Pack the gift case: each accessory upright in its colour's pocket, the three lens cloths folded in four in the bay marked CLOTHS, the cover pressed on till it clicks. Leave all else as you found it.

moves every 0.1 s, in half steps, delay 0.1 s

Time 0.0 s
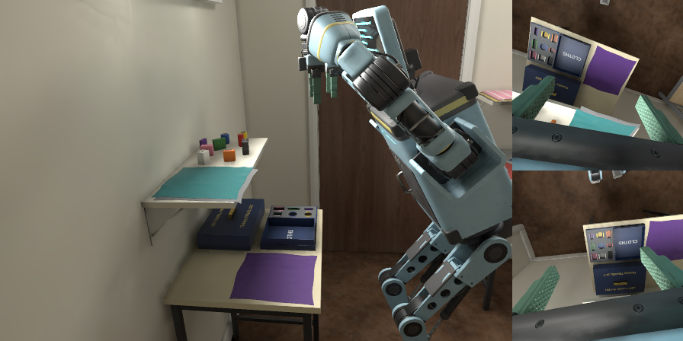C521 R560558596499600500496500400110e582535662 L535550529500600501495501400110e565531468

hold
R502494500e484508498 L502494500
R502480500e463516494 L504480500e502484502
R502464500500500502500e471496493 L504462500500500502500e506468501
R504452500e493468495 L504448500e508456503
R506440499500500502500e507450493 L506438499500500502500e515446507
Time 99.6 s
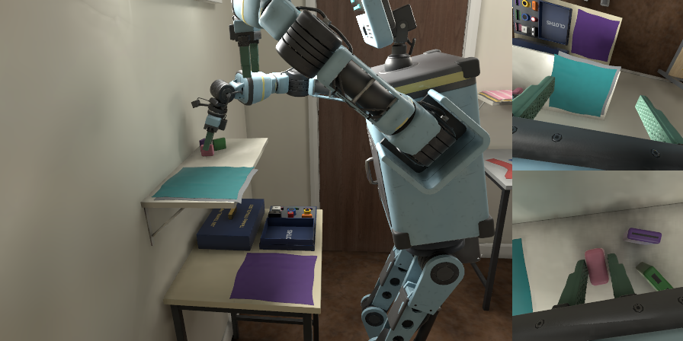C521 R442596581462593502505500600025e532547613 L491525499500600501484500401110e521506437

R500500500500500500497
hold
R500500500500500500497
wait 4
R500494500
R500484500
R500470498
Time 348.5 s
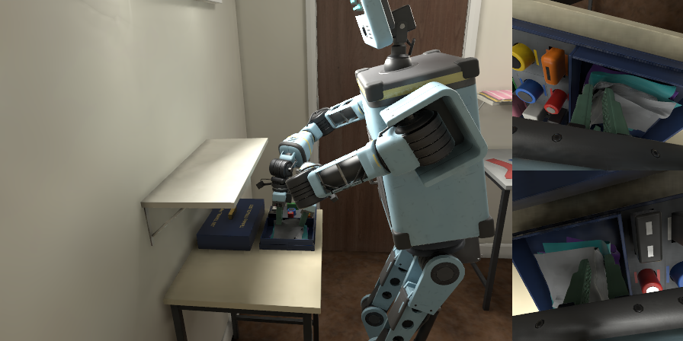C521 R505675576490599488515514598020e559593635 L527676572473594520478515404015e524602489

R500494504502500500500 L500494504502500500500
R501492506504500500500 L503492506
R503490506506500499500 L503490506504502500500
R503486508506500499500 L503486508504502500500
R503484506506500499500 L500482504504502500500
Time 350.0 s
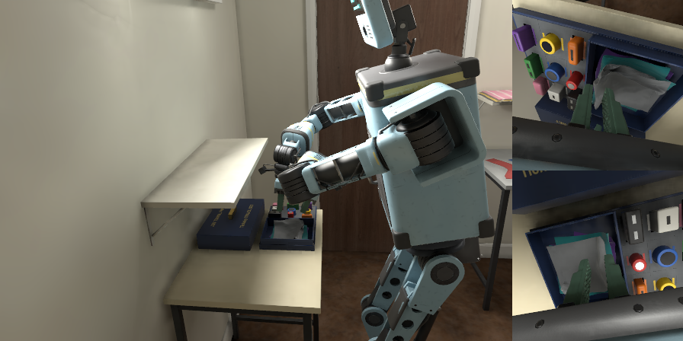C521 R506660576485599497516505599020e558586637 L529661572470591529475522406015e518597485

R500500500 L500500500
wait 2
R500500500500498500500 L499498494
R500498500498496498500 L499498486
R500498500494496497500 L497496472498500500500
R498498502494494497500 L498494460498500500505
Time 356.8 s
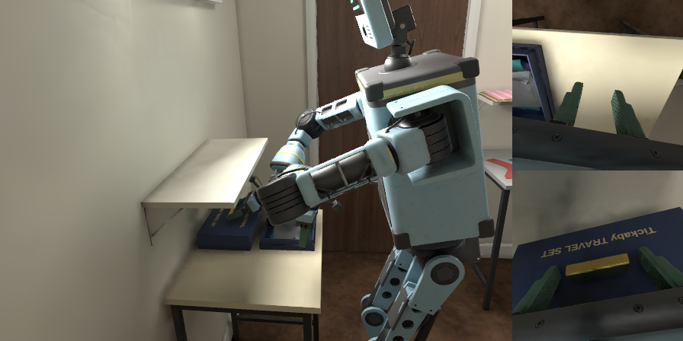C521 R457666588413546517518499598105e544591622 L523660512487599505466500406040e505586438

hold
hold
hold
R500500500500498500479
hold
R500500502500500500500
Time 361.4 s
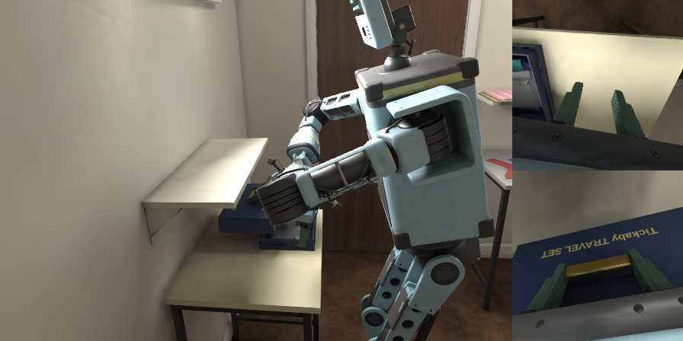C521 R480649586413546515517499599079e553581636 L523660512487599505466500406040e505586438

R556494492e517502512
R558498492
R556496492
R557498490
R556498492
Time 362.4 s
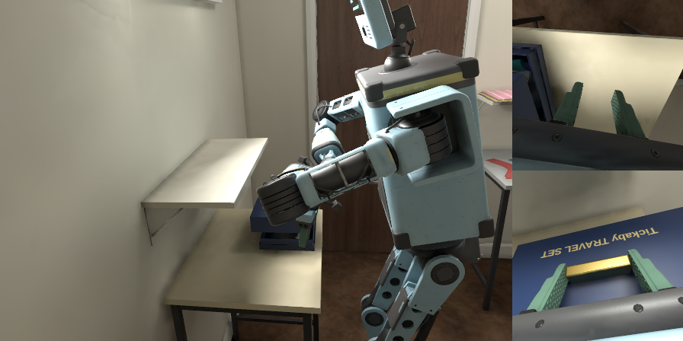C521 R509649582412546515516499599079e565588642 L523660512487599505466500406040e505586438

R524502496
R516510498
R512516497
R506516497
R502514500
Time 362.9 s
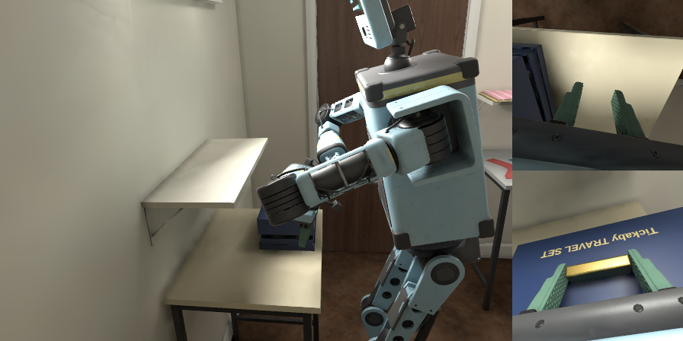C521 R513652581412546514516499599079e567590641 L523660512487599505466500406040e505586438

R500512500
R500508500
hold
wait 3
R500500498
R500502498
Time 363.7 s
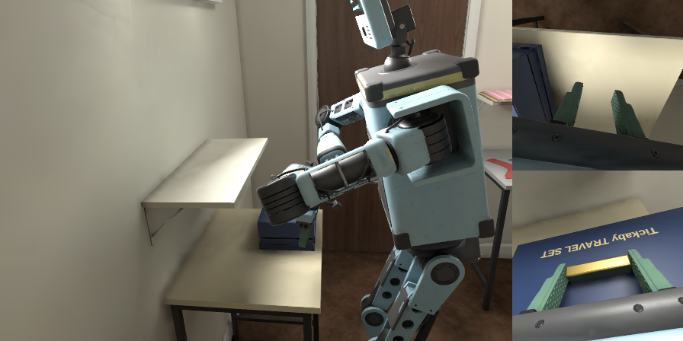C521 R513654581412546514516499599079e566591641 L523660512487599505466500406040e505586438

R500502498
R502504498
R502506498
R500510498
R500512498
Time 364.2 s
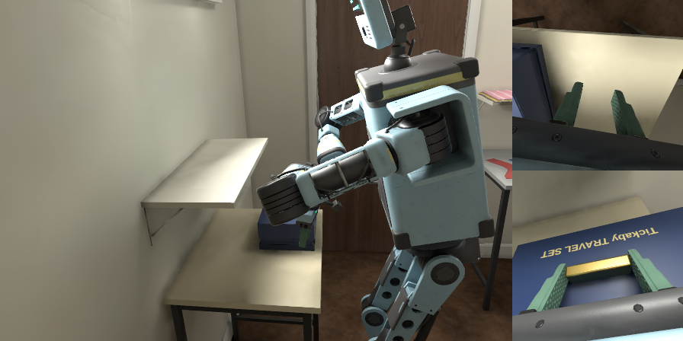C521 R513655581412546514516499599079e566592640 L523660512487599505466500406040e505586438

R500512500
R500512502
R502510500
R502508500
R500506500
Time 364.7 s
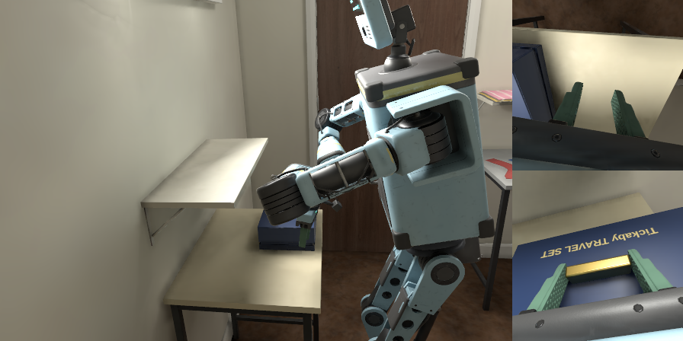C521 R513659581412546514516499599079e566594639 L523660512487599505466500406040e505586438

R500504500
hold
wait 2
R500500500
R500502500
R500504500
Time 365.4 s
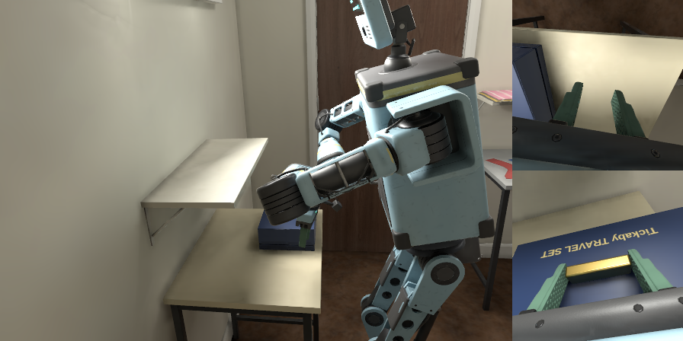C521 R513660581412546514516499599079e566595639 L523660512487599505466500406040e505586438

R502506500
R502508500
R500510500
R500512500
hold
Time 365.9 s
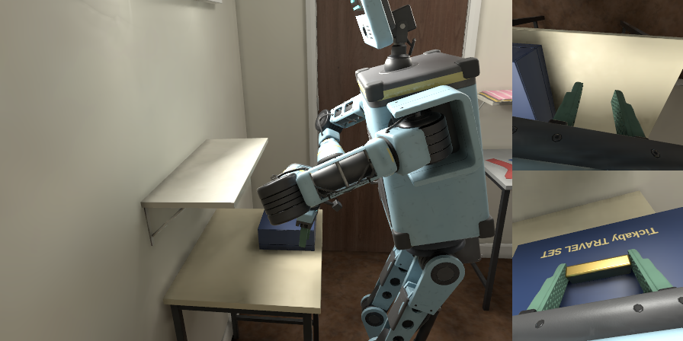C521 R513661581412545515516499599079e566595638 L523660511487599505466500406040e505586438

hold
R500514500
R500516500
R500518500
R500520502
R500524502500500498500
R500526500
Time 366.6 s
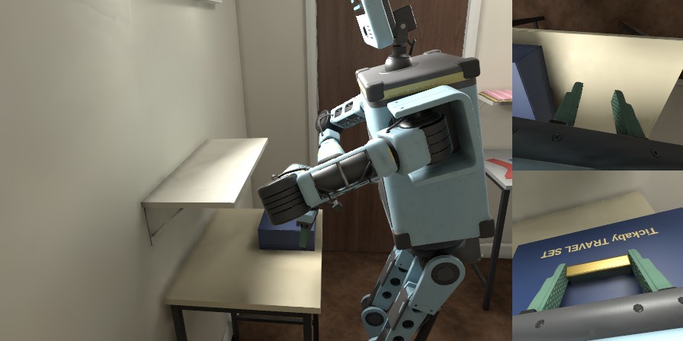C521 R513661581412545515516499599079e566596638 L523660511487599505466500406040e505586438

hold
R500528500
hold
hold
R500530500
R500532500
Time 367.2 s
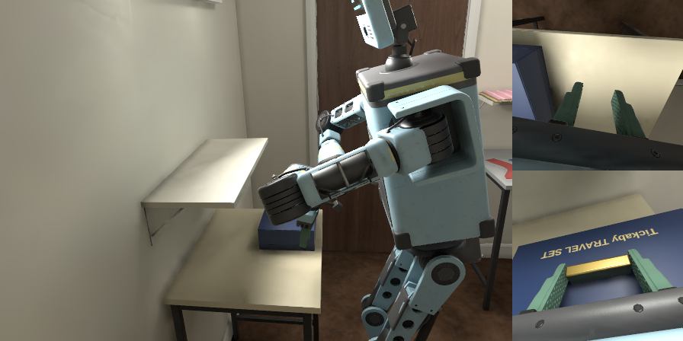C521 R513661581411543515516499599079e566596638 L523660511487599505466500406040e505586438

R500534500e491506489
R500538500
R500540500
R496500500500500500500
hold
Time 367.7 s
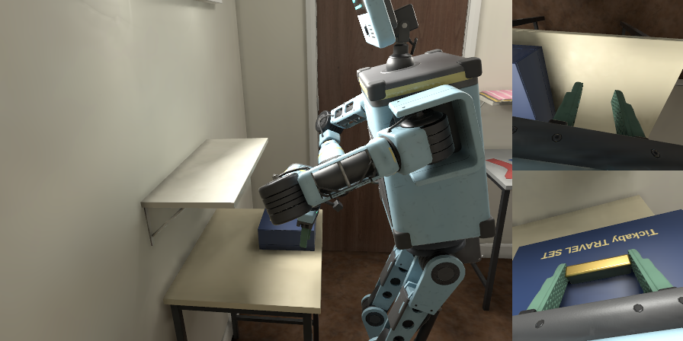C521 R513661581410542515516499599080e566596637 L523660511487599505466500406040e505586438

R496500500
hold
hold
hold
R502498500
hold
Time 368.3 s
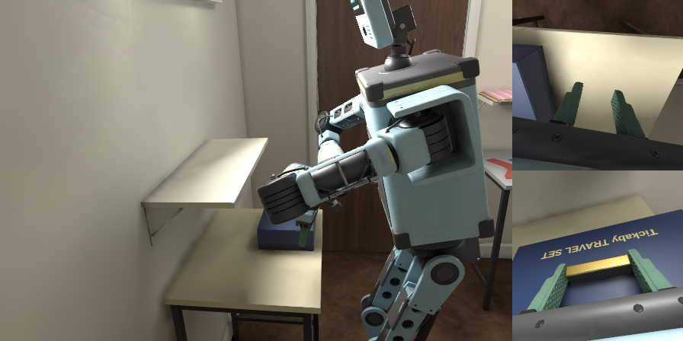C521 R513661581410542515516499599079e565596637 L523659512487599505466500406040e505586438

R500496500
R500494500
hold
R502494500
hold
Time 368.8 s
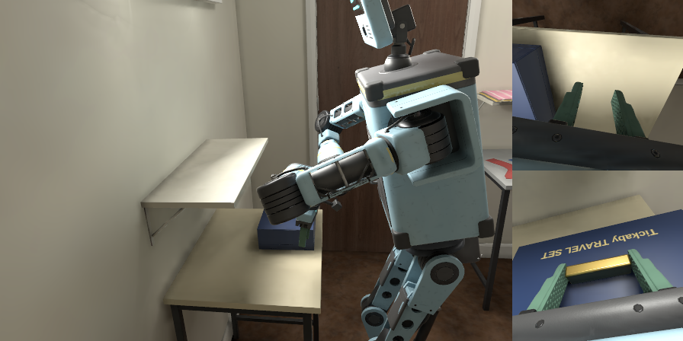C521 R513660581411543515516499599079e566596638 L522660512487599505466500406040e505586438

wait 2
R502498500
R502500500
R502502498
R502502498
R502502500
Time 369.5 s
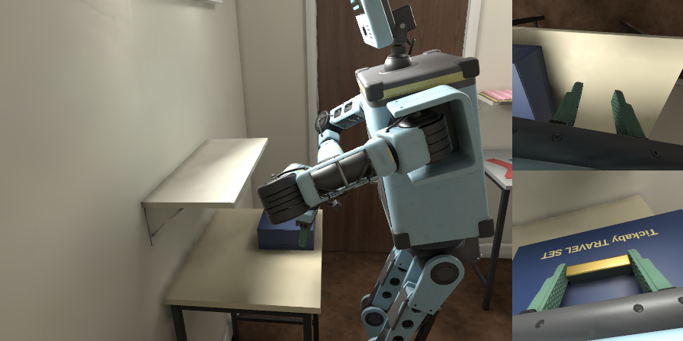C521 R513661581411542515516499599079e566596637 L523660512487599505466500406040e505586438

R502504500500500498513
hold
hold
hold
R502502500500500500516
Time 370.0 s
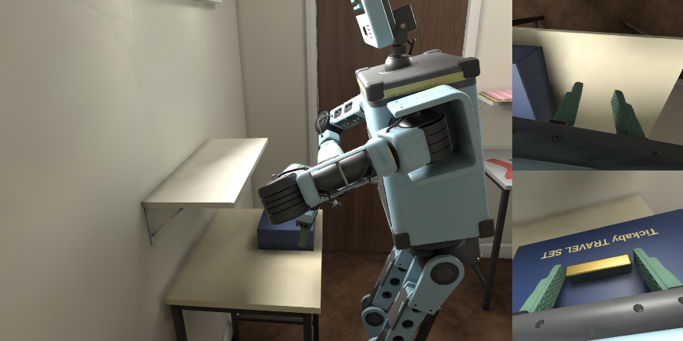C521 R513661581411542515516499599092e566596637 L523660512487599505466500406040e505586438

hold
R500500500
hold
hold
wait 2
R500496500500500498500
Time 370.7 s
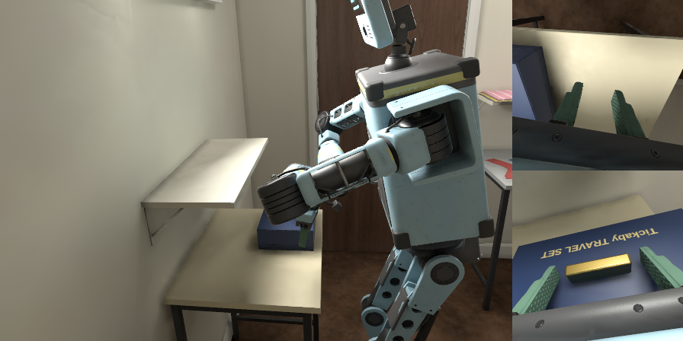C521 R513661581411542515516499599108e566596637 L523660512487599505466500406040e505586438

R502492500
R502486500500500498500
R504480500500500496500
R504472504499500494500
R505468506497498492500
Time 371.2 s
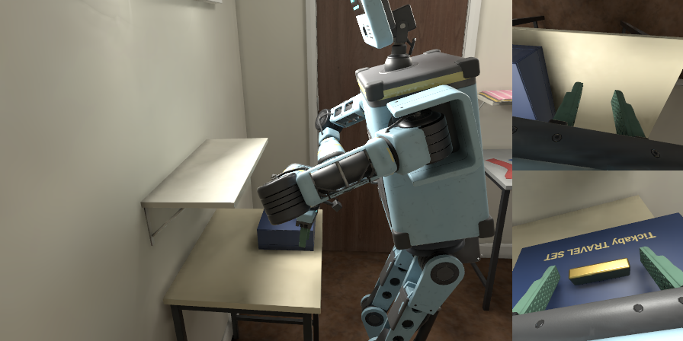C521 R514656581412545515516498599108e567593639 L523660512487599505466500406040e505586438

R504466518497500488500e513456527
R505464530498500484500
R508468539496498482500
R509474545496498480500
R509476547496500480500
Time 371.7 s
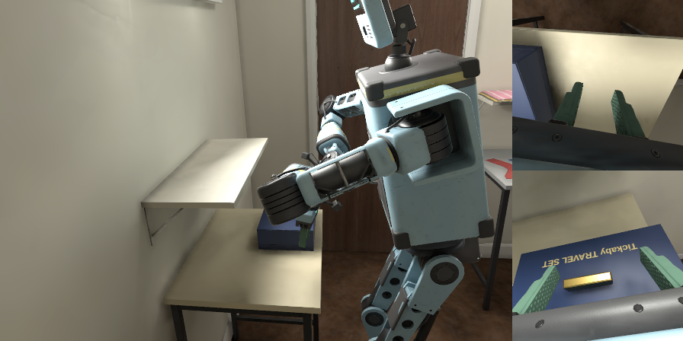C521 R515648588419557513515499599108e572582647 L523660511487599505466500406040e505586438

R509474547496500480500
R507474548496498480500
R506476544496498480500e564466518
R508478537496500484500
R507482531497500486500
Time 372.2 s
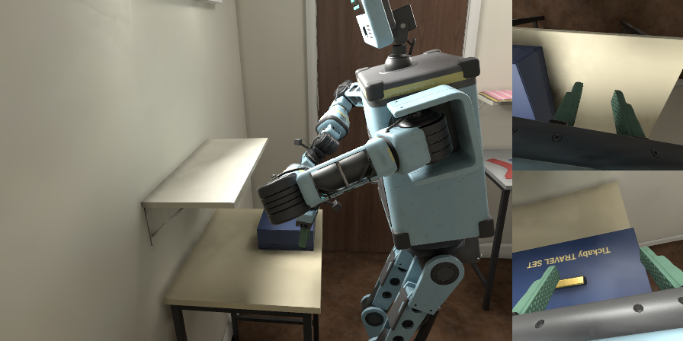C521 R517641602431572510514500599108e592568655 L523660512487599505466500406040e505586438

R505484526499500488500
R502488522499500492500
R501494514499500494500
R501496508
R500498504
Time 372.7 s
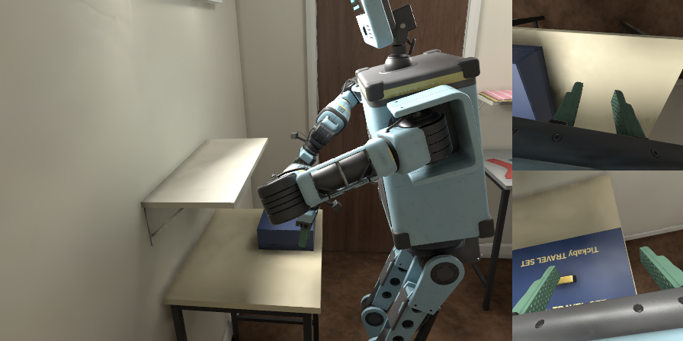C521 R518638607437577509514500599108e598565656 L523660512487599505466500406040e505586438

hold
hold
hold
hold
hold
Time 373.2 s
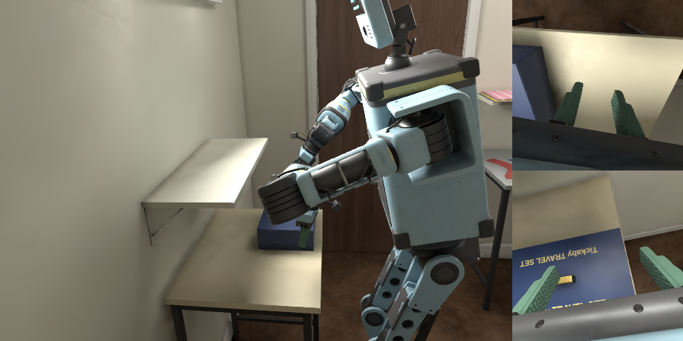C521 R518638607437577509514500599108e598565656 L523660512487599505466500406040e505586438

hold
hold
hold
hold
hold
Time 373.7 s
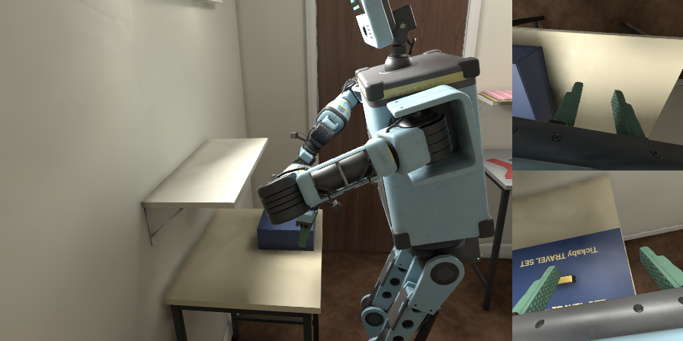C521 R518638607437577509514500599108e598565656 L523660512487599505466500406040e505586438

done
